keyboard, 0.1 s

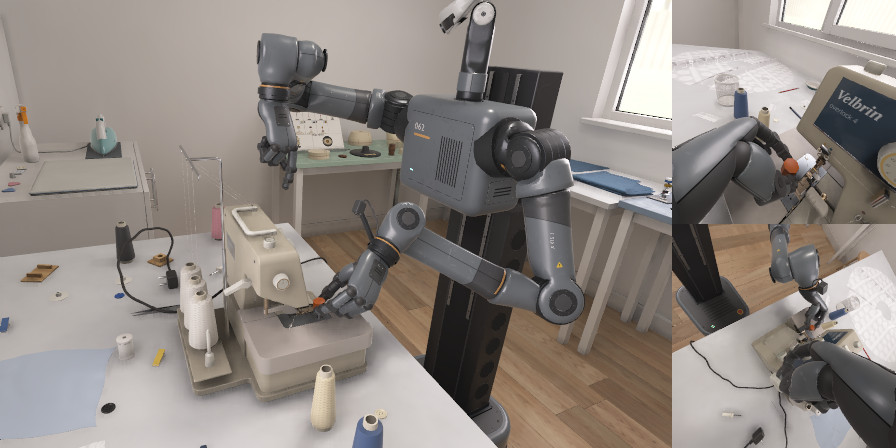R -132 244 908, -44 83 34, 54 55 -64, 0, tips 35 77 95, 30 110 121, 6 40 65, -13 38 60. L 4 448 683, -72 69 8, -4 -16 99, 7, tips 18 -30 123, 25 -61 124, 6 -45 64, -14 -43 56. Base. Camera 1312, 2 38 92, 100 -6 0

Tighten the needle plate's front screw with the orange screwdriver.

L> s1 e4 x7
